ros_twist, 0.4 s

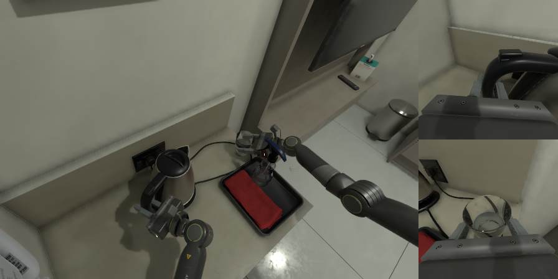R 735 142 787, 43 79 -43, 88 -48 0, 78. L 438 549 865, 56 79 -26, 82 -58 0, 23. Camera 148 446 1531, 63 -15 -76, -10 -99 11

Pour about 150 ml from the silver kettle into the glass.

right_twist: {linear: {x: 0.000, y: 0.000, z: 0.000}, angular: {x: 0.00, y: 0.00, z: 0.00}}
right_gripper: {position: 0.074}
left_twist: {linear: {x: -0.003, y: -0.001, z: -0.050}, angular: {x: 0.00, y: -0.01, z: 0.01}}
left_gripper: {position: 0.000}
